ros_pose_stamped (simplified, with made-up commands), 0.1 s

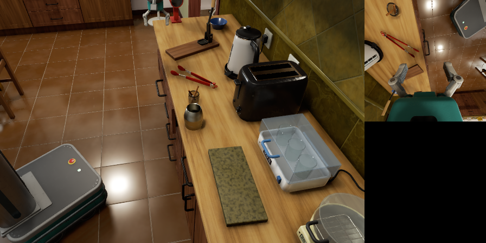R 618 -432 324, -1 0 -100, -77 63 1, 70. Camera -23 -1247 785, 50 52 -69, 72 -69 0
pose: {position: {x: 0.6182, y: -0.4322, z: 0.3237}, orientation: {x: 0.428, y: -0.904, z: -0.002, w: 0.002}}
gripper: {position: 0.0698}

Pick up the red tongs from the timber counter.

pose: {position: {x: 0.6696, y: -0.4496, z: 0.3235}, orientation: {x: 0.546, y: -0.838, z: -0.002, w: 0.003}}
